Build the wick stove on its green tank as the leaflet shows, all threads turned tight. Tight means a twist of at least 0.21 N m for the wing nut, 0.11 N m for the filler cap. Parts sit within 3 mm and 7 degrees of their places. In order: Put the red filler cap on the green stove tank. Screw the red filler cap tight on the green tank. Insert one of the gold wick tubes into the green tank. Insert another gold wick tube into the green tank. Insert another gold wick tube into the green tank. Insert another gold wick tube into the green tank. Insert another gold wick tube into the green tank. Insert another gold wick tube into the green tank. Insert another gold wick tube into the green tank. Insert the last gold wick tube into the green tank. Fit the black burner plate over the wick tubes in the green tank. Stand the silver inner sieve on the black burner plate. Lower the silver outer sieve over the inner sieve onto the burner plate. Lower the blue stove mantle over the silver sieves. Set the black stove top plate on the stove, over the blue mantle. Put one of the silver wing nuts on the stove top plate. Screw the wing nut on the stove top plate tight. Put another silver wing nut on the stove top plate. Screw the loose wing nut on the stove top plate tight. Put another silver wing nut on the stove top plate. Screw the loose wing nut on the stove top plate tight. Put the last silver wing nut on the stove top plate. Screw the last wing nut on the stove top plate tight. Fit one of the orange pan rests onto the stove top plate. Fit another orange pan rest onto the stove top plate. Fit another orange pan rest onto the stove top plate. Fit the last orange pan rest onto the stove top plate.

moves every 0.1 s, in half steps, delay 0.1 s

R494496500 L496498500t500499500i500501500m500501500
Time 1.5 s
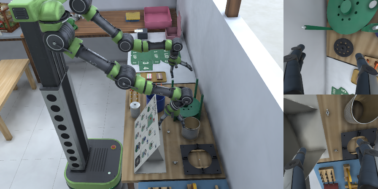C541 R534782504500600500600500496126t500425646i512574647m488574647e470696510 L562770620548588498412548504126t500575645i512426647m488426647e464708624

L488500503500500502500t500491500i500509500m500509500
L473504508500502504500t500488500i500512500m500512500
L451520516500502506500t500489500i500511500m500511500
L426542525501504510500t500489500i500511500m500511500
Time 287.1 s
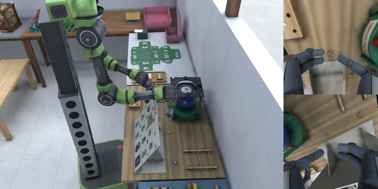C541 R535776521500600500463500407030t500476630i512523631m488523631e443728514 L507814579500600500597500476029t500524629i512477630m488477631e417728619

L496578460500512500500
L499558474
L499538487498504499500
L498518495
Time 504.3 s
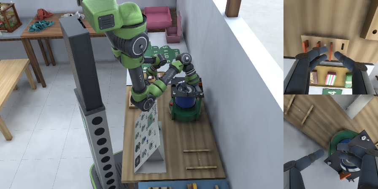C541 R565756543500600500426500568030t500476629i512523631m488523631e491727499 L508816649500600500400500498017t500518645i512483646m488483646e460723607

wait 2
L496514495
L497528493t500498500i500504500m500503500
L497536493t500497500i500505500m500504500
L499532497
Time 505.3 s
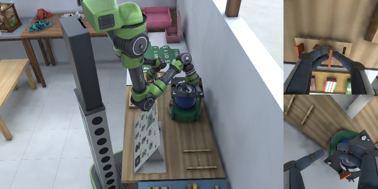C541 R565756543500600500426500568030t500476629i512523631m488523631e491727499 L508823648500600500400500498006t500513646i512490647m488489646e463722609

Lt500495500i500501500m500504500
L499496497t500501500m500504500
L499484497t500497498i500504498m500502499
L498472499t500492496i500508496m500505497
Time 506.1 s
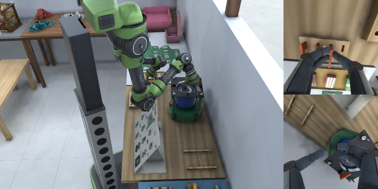C541 R565756543500600500426500568030t500476629i512523631m488523631e491727499 L508818648500600500400500498001t500510645i512492646m488491646e460723607

hold
hold
L503488502500494496500
L507476507500486493500
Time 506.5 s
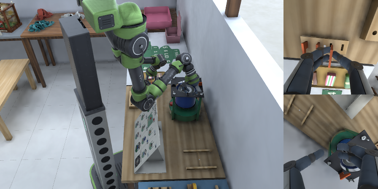C541 R565756543500600500426500568030t500476629i512523631m488523631e491727499 L508817648500600500400500498001t500510645i512492647m488491646e460723607

L511470512501476487500
L518470516502466485500
L523474517505460484500
L525476516504456486500
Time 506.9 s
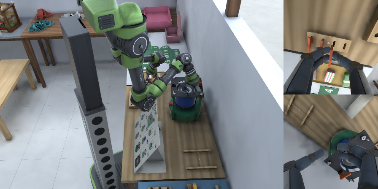C541 R565756543500600500426500568030t500476629i512523631m488523631e491727499 L510813650506600501401506485001t500510645i512492647m488491646e458724606

L527480513504456486500
L529480511505456489500
L531480508505454492500
L532478506504454493500
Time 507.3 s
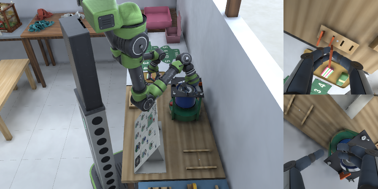C541 R565756543500600500426500568030t500476629i512523631m488523631e491727499 L515810653513599507409515460001t500510645i512492647m488491646e458724608

L531478503503454495500
L531478500503454495500
L530478498502454497500
L531478496501452498500
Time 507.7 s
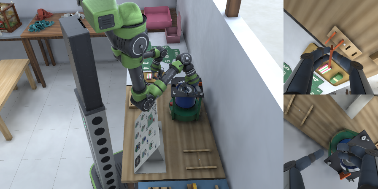C541 R565756543500600500426500568030t500476629i512523631m488523631e491727499 L521806654514598513425519437001t500510645i512492647m488491646e460723609

L532476494501452498500
L531476491500452500500
L531476489500454500500
L532474487497454501500
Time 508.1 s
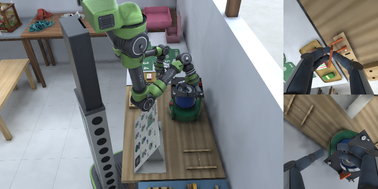C541 R565756543500600500426500568030t500476629i512523631m488523631e491727499 L527802653510598517446520418001t500510645i512492647m488491646e462722610

L533472485497454501500
L531472484497454501500
L531470481497454501500
L532470480496452500500
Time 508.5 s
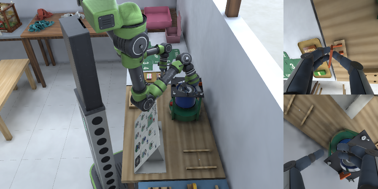C541 R565756543500600500426500568030t500476629i512523631m488523631e491727499 L533797651503598518474518405001t500510645i512492647m488491646e465721611

L533468478496452500500
L531468477493454500500t500491496i500508497m500508496
L530466474493454500500
L529464473494454498500
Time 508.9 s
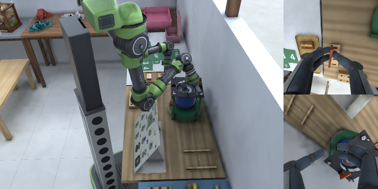C541 R565756543500600500426500568030t500476629i512523631m488523631e491727499 L538793648498599516499516401001t500510645i512492647m488492646e467720611

L529464469494454498500
L529464466494454498500
L529462466494454498500
L529460466495452497500
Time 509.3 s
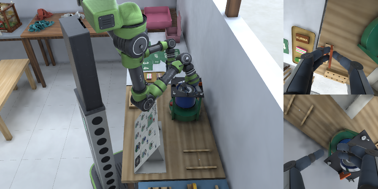C541 R565756543500600500426500568030t500476629i512523631m488523631e491727499 L544787643495599511526512404001t500510645i512492647m488492646e467720610

L528460463495452497500
L527460460493454496500
L528458459494454494500
L528456456496454495500
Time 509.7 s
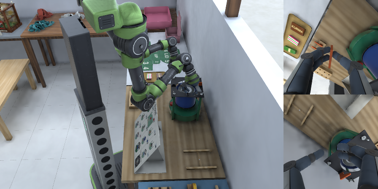C541 R565756543500600500426500568030t500476629i512523631m488523631e491727499 L549779636494600505556508417001t500510645i512492647m488492646e466721607

L526456455496454495500
L527454453496454495500
L527454451496452495500
L526454448498452496500
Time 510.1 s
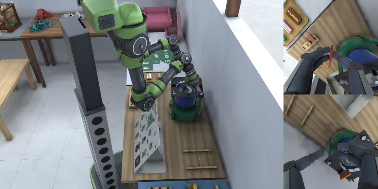C541 R565756543500600500426500568030t500476629i512523631m488523631e491727499 L554773629495600502574505433001t500510645i512492647m488492646e464722604

L526454448499452497500
L527452446499454497500
L526450443499454497500
L523452441499454497500
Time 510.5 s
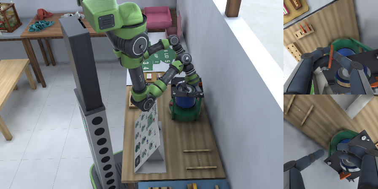C541 R565756542500600500426500568030t500476629i512523631m488523631e491727499 L559765620497600500591503458001t500510645i512492647m488492646e464723600

L523456441501456498500
L521464445501458498500
L517476454500466500500
L511490464500474500500
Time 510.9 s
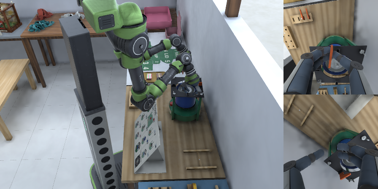C541 R565756542500600500426500568030t500476629i512523631m488523631e491727499 L564757609498600500599502486001t500510645i512492647m488492646e465723596

L506510480
L501524491
L498522496500498500500
L497512498
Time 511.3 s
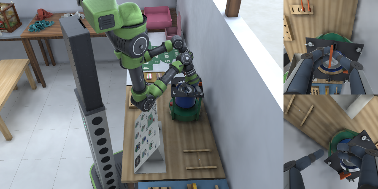C541 R565756542500600500426500568030t500476629i512523631m488523631e491727499 L565758605498600500600502495001t500510645i512492647m488492646e466723595

hold
hold
hold
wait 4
L507498497503500502500
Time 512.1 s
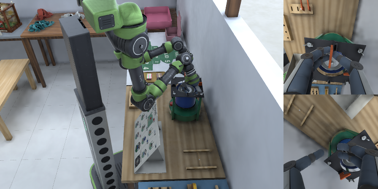C541 R565756542500600500426500568030t500476629i512523631m488523631e491727499 L565760605498600499600502495001t500510645i512492647m488492646e465723595

L515500495505502503500
L518502495
L512508496503502502500
L507508497
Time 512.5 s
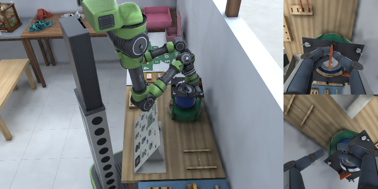C541 R565756542500600500426500568030t500476629i512523631m488523631e491727499 L568760605496600502600504494001t500510645i512492647m488492646e468722594

L501508498
L498506499i500509496
L498506499
hold
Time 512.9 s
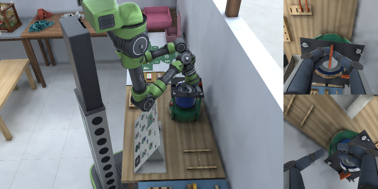C541 R565756542500600500426500568030t500476629i512523631m488523631e491727499 L568762605496600502600504494001t500510645i512492647m488492646e469722594

hold
hold
hold
L497498501
hold
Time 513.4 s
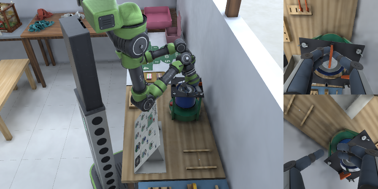C541 R565756542500600500426500568030t500476629i512523631m488523631e491727499 L569762604496600502600504494001t500510645i512492647m488492646e469722594

hold
hold
hold
R502498489 L498504499
R508500477 L498508499
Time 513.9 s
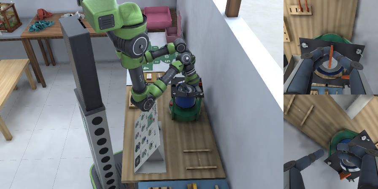C541 R565756542500600500426500568030t500476629i512523631m488523631e491727499 L568762605496600502600504494001t500510645i512492647m488492646e469722594

R519522455 L497510501
R527546439 L497510501t500493497i500507497m500506498
R534568424 Lt500498499i500502499m500502499
R537574419 L498504499t500501500i500499500m500499500
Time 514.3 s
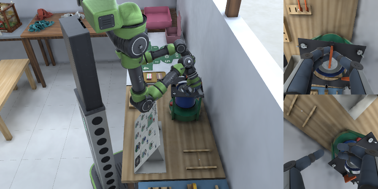C541 R569761534500600500426500568030t500476629i512523631m488523631e489728496 L568764605496600502600504494001t500511645i512492647m488492646e468722594

R535570423 Lt500502500i500498500m500498500
R529560431 Lt500503500i500497500m500497500
R521546447 Lt500504500i500496500m500496500
R515530462 L497494501t500506500i500492500m500493500
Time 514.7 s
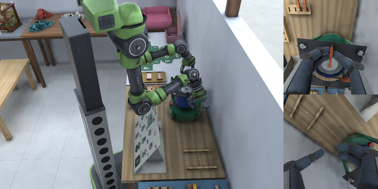C541 R575772523499600500426499568030t500476629i512523631m488523631e487728494 L568765604496600502600504494006t500513645i512490647m488490646e468722594

R508514479 L497476501
R502506489 L496454500t500502500i500496499m500497500
L490440505501508498500i500499500
L481442512502516501500
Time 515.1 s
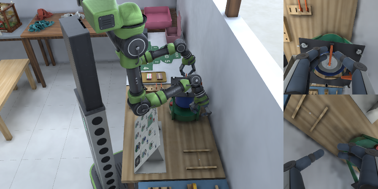C541 R577776518500600500426500568030t500476629i512523631m488523631e486728493 L568760605496600502600504494017t500518645i512483646m488484646e469722595

L467460522503528502500
L457482530505538503500
L453502534506544506500
L451512536506546506500
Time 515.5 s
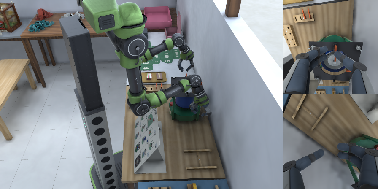C541 R577776518500600500426500568030t500476629i512523631m488523631e486728493 L563754608496600505597505476017t500518645i512483647m488484646e466723596

L451520536506548506500
L451524536506548506500
L451530533506548506500
L454530532506546506500
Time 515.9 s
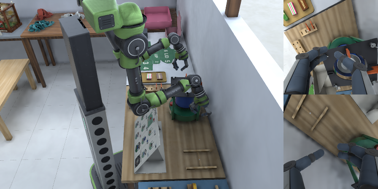C541 R577776518500600500426500568030t500476629i512523631m488523631e486728493 L555758615494599510586510450017t500518645i512483647m488484646e461724598

L454532532507546507500
L454534532507546507500
L455536533508548505500
L456538532507548504500
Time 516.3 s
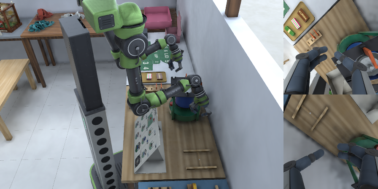C541 R577776518500600500426500568030t500476629i512523631m488523631e486728493 L548763620494599516571515431017t500518645i512483647m488484646e458725598

L457540530507546504500
L457538530508546505500
L459538528508546505500
L459540528508548505500
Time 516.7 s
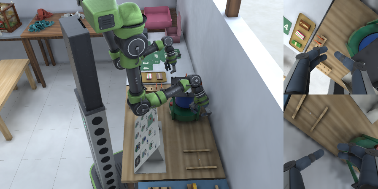C541 R577776518500600500426500568030t500476629i512523631m488523631e486728493 L541770626497598521548520415017t500518645i512483647m488484646e454726598

L461540528508548503500
L461540528508548503500
L461542528508546503500
L462542526508546503500
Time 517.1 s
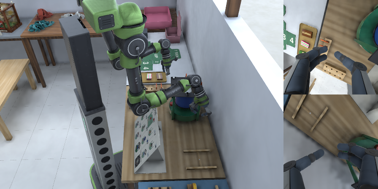C541 R577776518500600500426500568030t500476629i512523631m488523631e486728493 L533778632503596527517526405017t500518645i512483647m488484646e450727598

L465540525506546502500
L467540526506548502500
L468540525503548502500
L469540523503548502500
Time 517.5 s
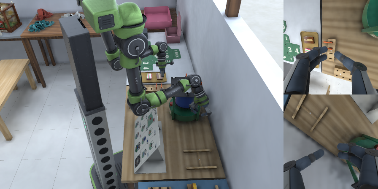C541 R577776518500600500426500568030t500476629i512523631m488523631e486728493 L528784636509595529493529405017t500518645i512483647m488484646e447727597

L472540522503548502500
L472538522503548502500
L474538522503548502500
L476536520502548501500
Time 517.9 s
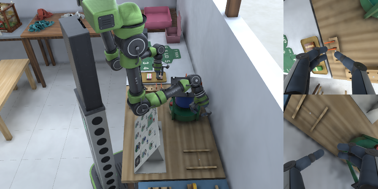C541 R577776518500600500426500568030t500476629i512523631m488523631e486728493 L523792641517595526462531413017t500518645i512483647m488484646e446727597

L478536519501548503500
L481534519500546504500
L484532518498546506500
L485532516498546506500
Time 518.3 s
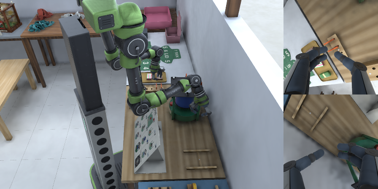C541 R577776518500600500426500568030t500476629i512523631m488523631e486728493 L520798644522595522441530425017t500518645i512483647m488484646e446727598

L486530515497548508500
L487530513496546510500
R498498499 L493526512495546511500
L494526510494546513500
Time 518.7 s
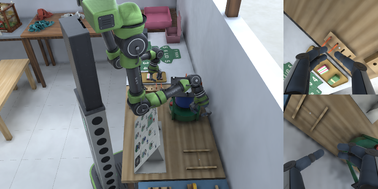C541 R577776518500600500426500568030t500476629i512523631m488523631e486728493 L517805647522597512419525447017t500518645i512483647m488484646e451726602

L496524510495546516500
L497524508497544517500
L501522506497544519500
L504522505497542519500
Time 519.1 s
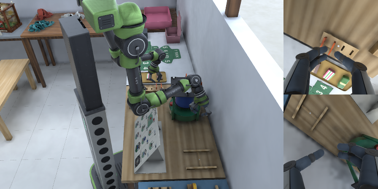C541 R577776518500600500426500568030t500476629i512523631m488523631e486728493 L517809648516599505407517468017t500518645i512483647m488484646e456725605

L505520503497538519500
L504522500497532519500
L504522500499524516500
L503522499500516512500
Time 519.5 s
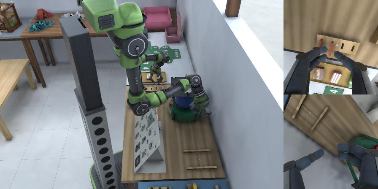C541 R577776518500600500426500568030t500476629i512523631m488523631e486728493 L518814649504600500400504493017t500518645i512483647m488484646e467720610

L501516498
hold
hold
hold
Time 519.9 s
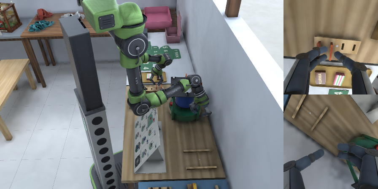C541 R577776518500600500426500568030t500476629i512523631m488523631e486728493 L518816649500600499400500498017t500518645i512483647m488484646e470719611

hold
hold
hold
L497514498502502501500
L496528495t500496501i500505500m500503501
